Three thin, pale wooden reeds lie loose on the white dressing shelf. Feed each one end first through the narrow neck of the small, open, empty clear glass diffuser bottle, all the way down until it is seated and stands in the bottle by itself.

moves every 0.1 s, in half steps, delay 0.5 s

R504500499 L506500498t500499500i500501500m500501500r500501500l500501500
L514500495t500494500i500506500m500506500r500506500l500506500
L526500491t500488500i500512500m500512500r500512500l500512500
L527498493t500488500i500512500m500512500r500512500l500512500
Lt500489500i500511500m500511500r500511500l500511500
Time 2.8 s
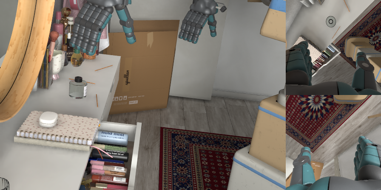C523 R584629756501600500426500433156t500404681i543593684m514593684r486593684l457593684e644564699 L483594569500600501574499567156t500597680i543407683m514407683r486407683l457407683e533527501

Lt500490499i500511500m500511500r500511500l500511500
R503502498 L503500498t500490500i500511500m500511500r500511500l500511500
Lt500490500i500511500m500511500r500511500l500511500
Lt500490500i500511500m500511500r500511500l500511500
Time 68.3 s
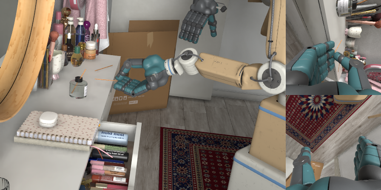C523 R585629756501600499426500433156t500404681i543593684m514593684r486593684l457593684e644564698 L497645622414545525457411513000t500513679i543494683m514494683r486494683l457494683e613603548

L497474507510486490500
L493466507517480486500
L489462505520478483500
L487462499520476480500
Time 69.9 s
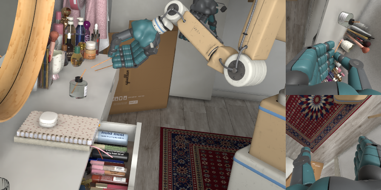C523 R585629756501600499426500433156t500404681i543593684m514593684r486593684l457593684e644564698 L488621622427568511435437458000t500513680i543494683m514494683r486494683l457494683e586603552

L471474477520478480500
L470476472520476480500
L470476472522476482500
L471480469522476482500
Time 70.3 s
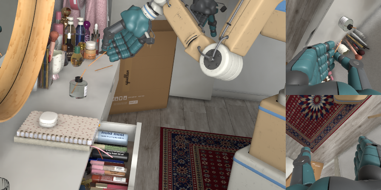C523 R584629756501600499426500433156t500404681i543593684m514593684r486593684l457593684e644564698 L482614619435575510436452440000t500513680i543494683m514494683r486494683l457494683e567596547

L472482468520478480500
L473486465520478480500
L472488464522478482500
L473494463520478483500
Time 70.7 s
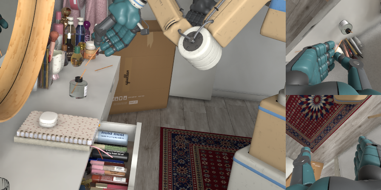C523 R584629756501600499426500433156t500404681i543593684m514593684r486593684l457593684e644564698 L475608613446583511444474421000t500513680i543494683m514494683r486494683l457494683e549584537

L474500464518480484500
L483512473513486488500
L490522480507492493500
L499518488
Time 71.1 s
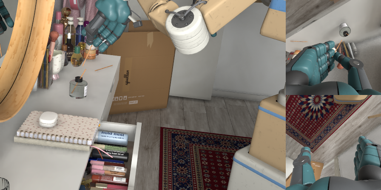C523 R584629756501600500426500433156t500404681i543593684m514593684r486593684l457593684e644564698 L468604606456588516456495410000t500513680i543494683m514494683r486494683l457494683e538569526

hold
hold
hold
hold
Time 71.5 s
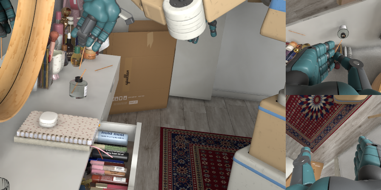C523 R584629756501600500426500433156t500404681i543593684m514593684r486593684l457593684e645564698 L462604599464591522470511405000t500513680i543494683m514494683r486494683l457494683e534559517

hold
hold
hold
hold
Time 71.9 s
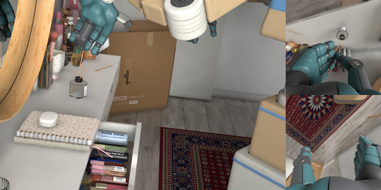C523 R584629756501600500426500433156t500404681i543593684m514593684r486593684l457593684e644564698 L461607598465591522472513405000t500513680i543494683m514494683r486494683l457494683e535559516

L504498502
hold
L504498499
hold
L503500498
hold
L506502501
L507502503
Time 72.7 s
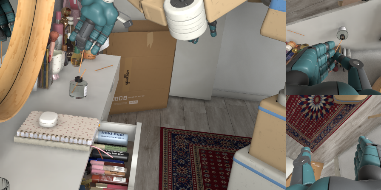C523 R584629756501600500426500433156t500404681i543593684m514593684r486593684l457593684e644564698 L462607598465591522472513405000t500513680i543494683m514494683r486494683l457494683e535559517

L507506503
L506508501
L503510498
L504512495
L503512493
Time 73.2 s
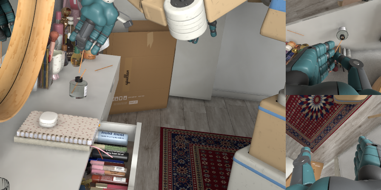C523 R584629756501600500426500433156t500404681i543593684m514593684r486593684l457593684e644564698 L462607598465591522472513405000t500513680i543494683m514494683r486494683l457494683e535559517

L501512494
L502512496
L504512495
L503514493
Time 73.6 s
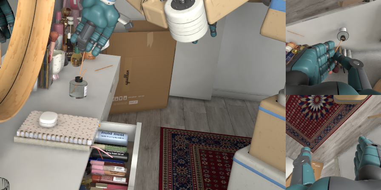C523 R584629756501600500426500433156t500404681i543593684m514593684r486593684l457593684e644564698 L462608599465591522472513405000t500513680i543494683m514494683r486494683l457494683e536561517

L501516494
L500520493
L501522492
L501524492
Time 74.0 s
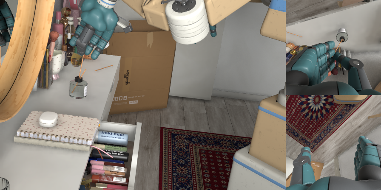C523 R584629756501600500426500433156t500404681i543593684m514593684r486593684l457593684e644564698 L462611598465591522472513405000t500513680i543494683m514494683r486494683l457494683e537562517

L501522492
L501522492
L501522492
L500522493
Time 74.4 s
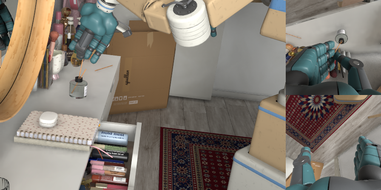C523 R584629756501600500426500433156t500404681i543593684m514593684r486593684l457593684e644564698 L461615597465591522472513405000t500513680i543494683m514494683r486494683l457494683e538563517

L500520493
L501516494
L502512496
L503508498
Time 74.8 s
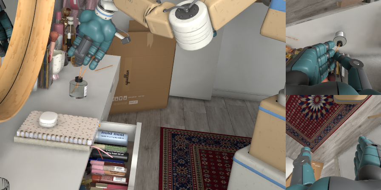C523 R584629756501600500426500433156t500404681i543593684m514593684r486593684l457593684e644564698 L461620595465591522472513405000t500513680i543494683m514494683r486494683l457494683e540565517

L503504498
hold
hold
Lt500499500i500501500r500501500l500501500
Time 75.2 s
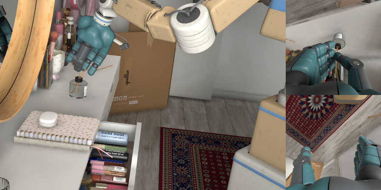C523 R584629756501600500426500433156t500404681i543593684m514593684r486593684l457593684e644564698 L460624594465591522472513405000t500513680i543494683m514494683r486494683l457494683e541567517

Lt500500499i500499500m500499500r500499500l500499500
Lt500501500
Lt500502500i500498500m500498500r500498500l500498500
Lt500503500i500498500m500498500r500498500l500498500
Lt500503500i500497500m500497500r500497500l500497500
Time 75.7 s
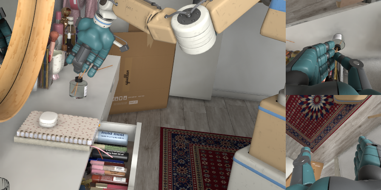C523 R584629756501600500426500433156t500404681i543593684m514593684r486593684l457593684e644564698 L460625593465591522472513405000t500513680i543494683m514494683r486494683l457494683e541568517

Lt500510500i500489500m500488500r500489500l500489500
Lt500508501m500490500
Lt500505501m500492500
hold
